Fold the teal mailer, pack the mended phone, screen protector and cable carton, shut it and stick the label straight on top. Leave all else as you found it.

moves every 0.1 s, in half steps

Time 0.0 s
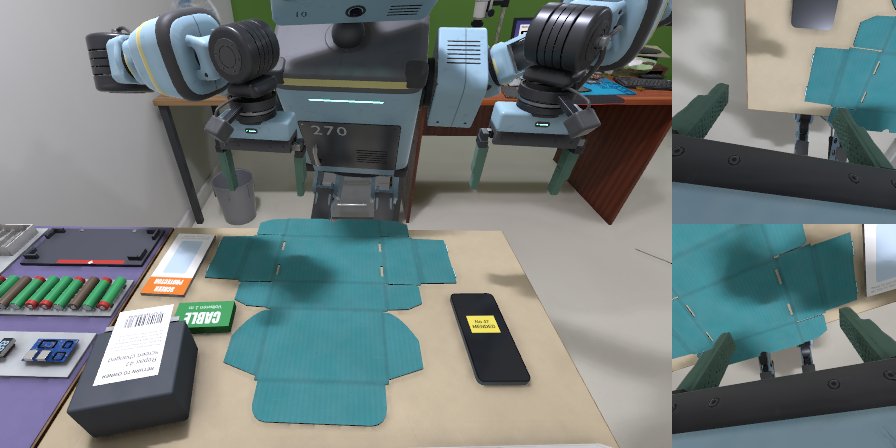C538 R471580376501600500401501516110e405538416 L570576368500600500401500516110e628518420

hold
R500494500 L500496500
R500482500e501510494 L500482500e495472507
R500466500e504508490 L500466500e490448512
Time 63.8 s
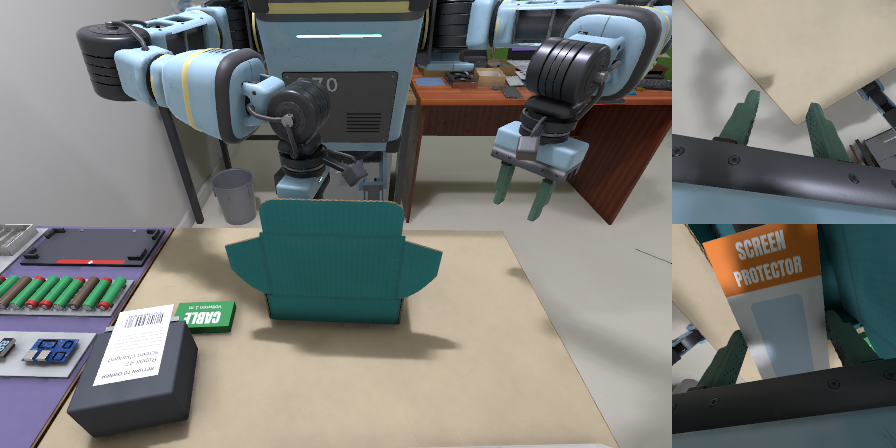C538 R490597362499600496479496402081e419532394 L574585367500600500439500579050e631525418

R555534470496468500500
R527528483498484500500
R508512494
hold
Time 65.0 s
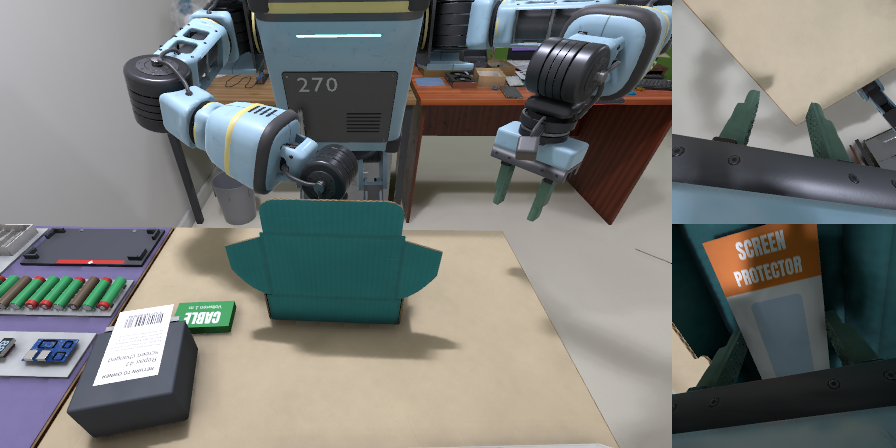C538 R498619358500600495494495400081e430544393 L574585367500600500439500579050e631525418

hold
hold
R500502500500500500511 L500500500
R500494500
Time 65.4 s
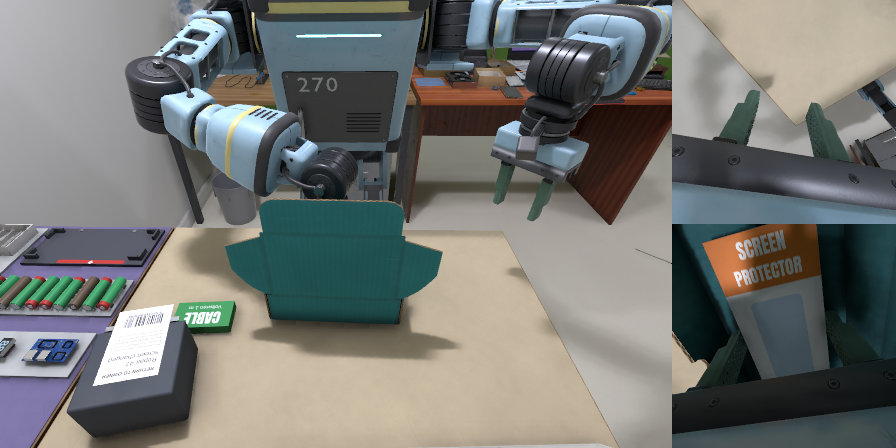C538 R498620358499600495494495400089e430544393 L574585367500600500439500579050e631525418

R500450502
R496404504
R472400509500498498500e458442502
R444426512500496498494e434454511
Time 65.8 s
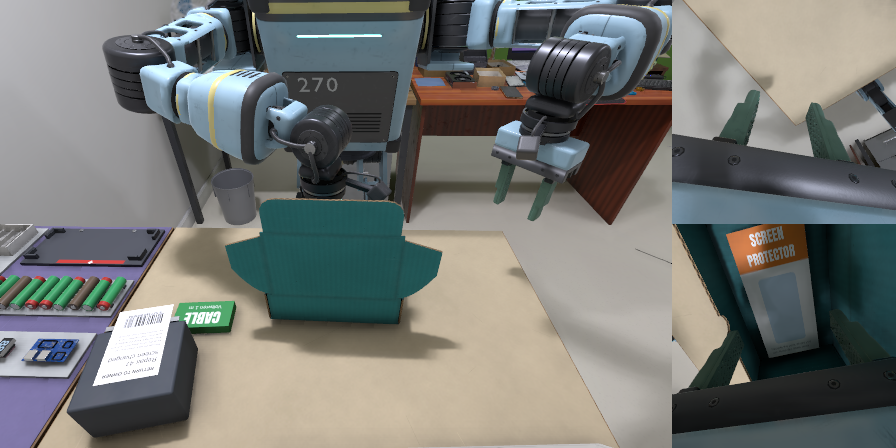C538 R494602359500600494495494400092e425536393 L574585367500600500439500579050e631525418

R412460511500496496500e409474522
R390484514502496494491e387490536
R379498517502496494500e384500546
R380498515500496494496e388500556
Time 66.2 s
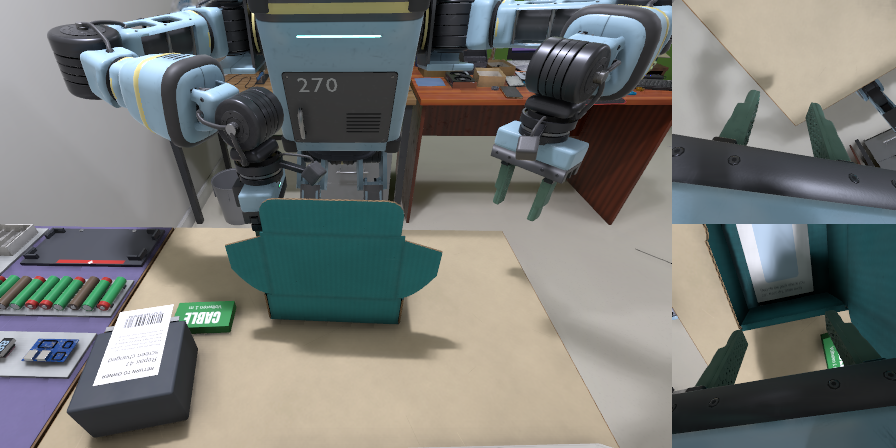C538 R470599362505600494498495400079e403533400 L574585367500600500439500579050e631525418

R382500513500496494500e400500560
R386500504502494494495
R405508472502494494500
R431516433500494494496
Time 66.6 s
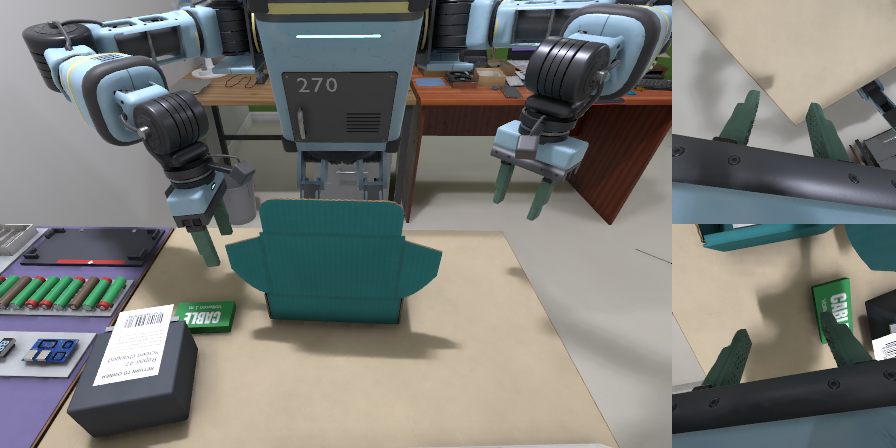C538 R448600359510599495501495400070e385534411 L574585367500600500439500579050e631525418

R468524401500494494500
R498524396500496494500e556516456
R509516430
hold
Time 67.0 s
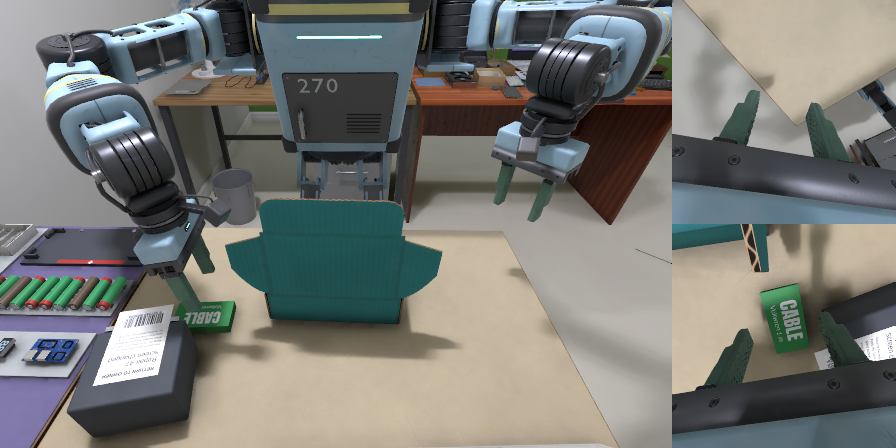C538 R447604342514599496504496400070e393537406 L574585367500600500439500579050e631525418

hold
hold
R504538498
R506574498500498500497
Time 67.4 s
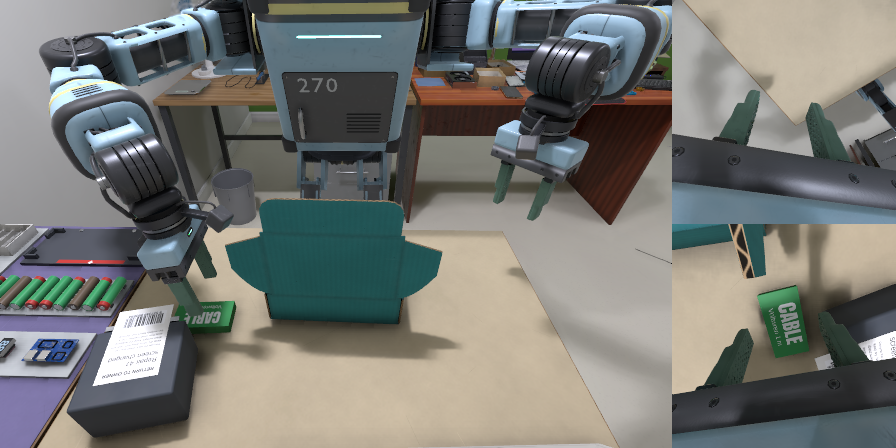C538 R447609342513599496504495400070e394538405 L574585367500600500439500579050e631525418

R506582500
R504564500
R502542500
R502524502
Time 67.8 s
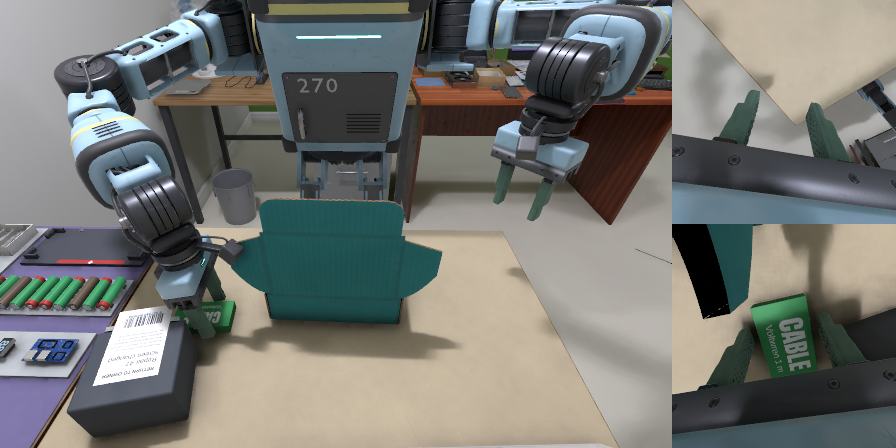C538 R448621342514599496505495400067e396546405 L574585367500600500439500579050e631525418

hold
hold
R500500500
R500500500500500500493
hold
